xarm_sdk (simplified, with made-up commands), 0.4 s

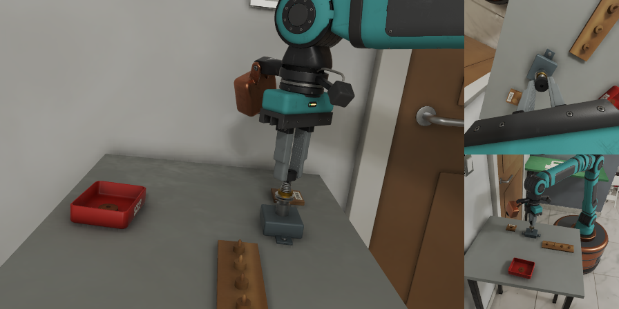R 572 -573 96, 0 0 -100, 89 47 0, 24. Camera 825 17 293, -25 -93 -27, -97 23 11
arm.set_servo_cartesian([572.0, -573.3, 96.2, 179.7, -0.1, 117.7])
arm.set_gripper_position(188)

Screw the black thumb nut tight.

arm.set_servo_cartesian([572.3, -573.0, 95.6, 180.5, 0.2, 61.1])
arm.set_gripper_position(0)
